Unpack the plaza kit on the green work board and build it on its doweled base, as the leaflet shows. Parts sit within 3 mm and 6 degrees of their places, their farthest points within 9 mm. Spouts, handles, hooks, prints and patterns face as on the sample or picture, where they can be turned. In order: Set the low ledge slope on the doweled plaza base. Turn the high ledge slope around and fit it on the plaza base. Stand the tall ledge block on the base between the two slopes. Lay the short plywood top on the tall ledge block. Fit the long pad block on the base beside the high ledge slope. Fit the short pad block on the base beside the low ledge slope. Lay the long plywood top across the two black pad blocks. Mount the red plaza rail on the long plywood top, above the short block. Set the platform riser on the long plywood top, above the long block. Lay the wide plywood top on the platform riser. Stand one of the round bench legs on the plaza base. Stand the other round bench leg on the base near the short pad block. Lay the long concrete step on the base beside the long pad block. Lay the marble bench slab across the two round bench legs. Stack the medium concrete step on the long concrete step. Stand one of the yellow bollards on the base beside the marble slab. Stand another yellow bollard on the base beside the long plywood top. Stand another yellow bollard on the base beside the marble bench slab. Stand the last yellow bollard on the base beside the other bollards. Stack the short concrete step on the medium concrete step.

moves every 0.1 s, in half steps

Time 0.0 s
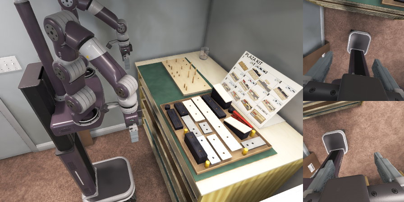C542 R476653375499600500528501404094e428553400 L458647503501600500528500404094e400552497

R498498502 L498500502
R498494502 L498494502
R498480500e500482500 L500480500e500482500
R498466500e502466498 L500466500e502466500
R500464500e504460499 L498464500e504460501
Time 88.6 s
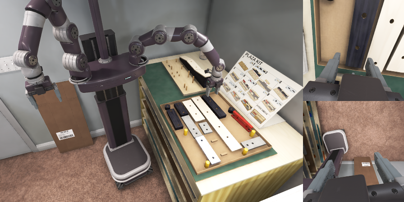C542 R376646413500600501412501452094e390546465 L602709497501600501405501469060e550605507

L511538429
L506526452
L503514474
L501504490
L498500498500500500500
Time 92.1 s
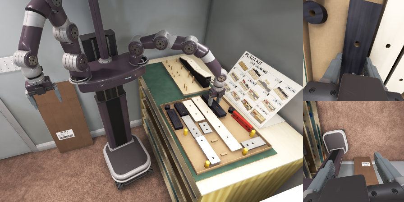C542 R376646412500600501412500452094e390546465 L604717487501600500405501468052e551616501

L492422515
L488410529502500500500
L482406542
L476408557
L473412571500502502500
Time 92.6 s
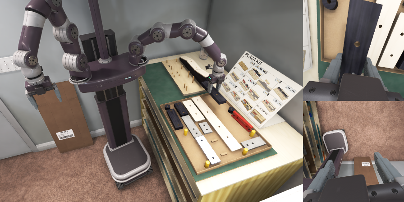C542 R376646413500600501412500452094e390546465 L600694497502600500405502468052e547595506

L466426586
L463444596
L460464604502502500500
L460482608
L459492610
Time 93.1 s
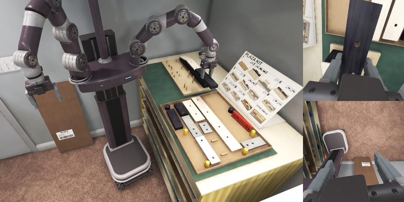C542 R375646413500600501412501452094e390546465 L591684523501600500405501470052e540580520

L459496612
Re500502500 L459500612e488484563
L459506610500502500500
L458518607
L460530604502502500500
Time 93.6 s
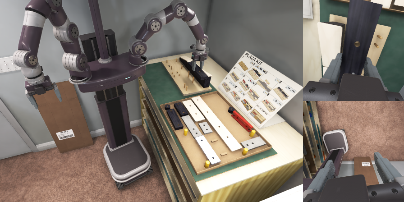C542 R375646413500600501412501452094e390546465 L581687551501600500404501471052e536578537

L466544590
L472550575
L482544548
L489532523500500500500
L495516507
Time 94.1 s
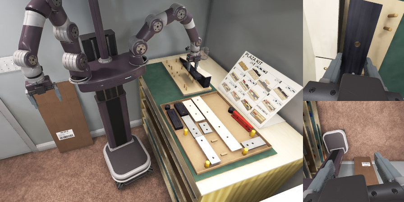C542 R375646413500600501412501452094e390546465 L576698565501600500404501472052e537585547

hold
hold
hold
hold
hold
L498498498
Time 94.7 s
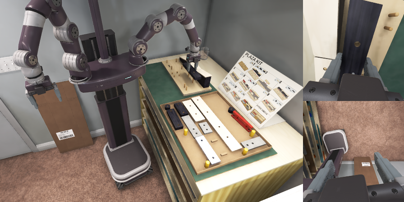C542 R375646413500600501412500452094e390546465 L576698565501600500404501472052e537586548

L498500498
hold
L498498498
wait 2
L498498500
L498502500
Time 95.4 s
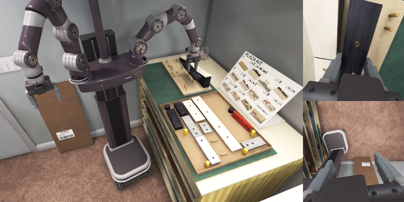C542 R375646413500600501412501452094e390546465 L576699565501600500404501472052e537586548

L498506498
L498508498
L498508498
L498508500
L498508500
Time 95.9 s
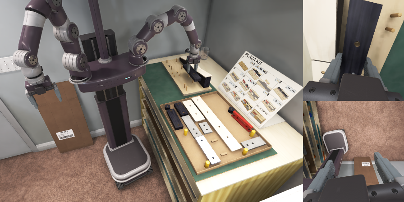C542 R375646413500600501412501452094e390546465 L576702565501600500404501472052e538588548

L498508500
L498508498
L498510498
L498510500
L498512500
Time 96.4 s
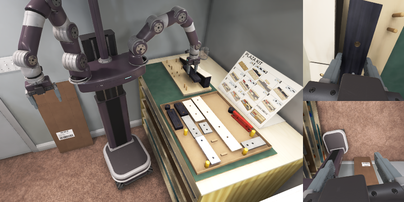C542 R375646413500600501412501452094e390546465 L576704565501600500404501472052e539590549

L498512498
L498514500
L498514500
L498514498
L498512498
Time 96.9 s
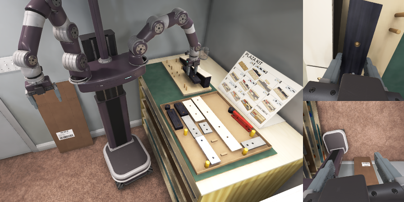C542 R375646413500600501412501452094e390546465 L576707565501600500404501472052e540592549

L498512500
L498512500
L498512498
L498514498
L498514500
